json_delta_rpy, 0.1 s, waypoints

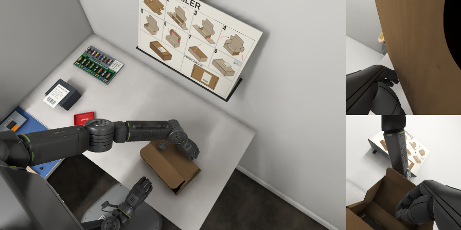R 303 -11 157, 68 20 -71, 71 6 70, 0, tips 13 38 105, 18 46 106, 3 42 105, -11 42 102, -23 44 92. L 530 -25 55, 10 18 -98, -7 98 17, 81, tips 13 13 102, 18 -92 103, 3 -92 104, -11 -92 101, -24 -90 84. Base. Camera 321 -158 1112, 26 27 -93, 72 -70 0

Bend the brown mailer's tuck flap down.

{"right": {"position": {"x": -9.9, "y": 21.3, "z": 22.1}, "rotation": {"roll": 22.5, "pitch": 18.2, "yaw": 3.5}, "thumb": {"thumb_x": 0.4, "thumb_y": 4.5, "thumb_z": -2.1}, "index": {"index_x": -0.5, "index_y": -3.3, "index_z": -0.6}, "middle": {"middle_x": 0.4, "middle_y": -0.5, "middle_z": 0.2}, "ring": {"ring_x": 0.0, "ring_y": 0.7, "ring_z": 0.0}}, "left": {"position": {"x": -0.1, "y": 0.3, "z": 0.5}, "thumb": {"thumb_x": 1.0, "thumb_y": -0.4, "thumb_z": -0.1}, "index": {"index_x": 0.1, "index_y": 0.0, "index_z": 0.0}, "middle": {"middle_x": 0.1, "middle_y": -0.2, "middle_z": 0.0}, "ring": {"ring_x": 0.1, "ring_y": -0.2, "ring_z": -0.1}, "little": {"little_x": 0.0, "little_y": -0.7, "little_z": -0.1}}, "base": {"forward": 0.2, "left": 0.6, "turn_left": 0.0}}
